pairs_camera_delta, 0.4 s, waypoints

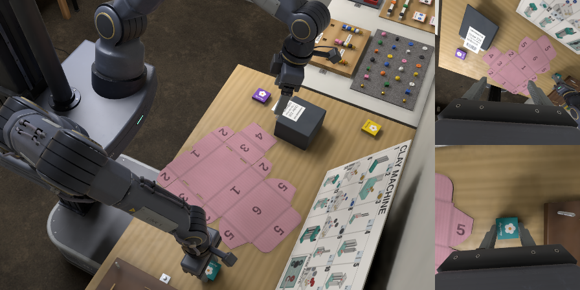R -23 310 1118, 15 62 77, -46 74 -50, 45. L 152 -122 1090, -17 59 79, -9 78 -61, 90. Base. Camera 1896, 0 -56 -83

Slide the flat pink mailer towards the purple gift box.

R: position x=+0 y=-9 z=-14 rotation rx=+0.0 ry=+0.1 rz=-0.1 grip=+15 | L: position x=+3 y=+66 z=+33 rotation rx=-1.1 ry=-14.4 rz=-8.7 | base forward=+0 left=+0 turn_left=+0.0
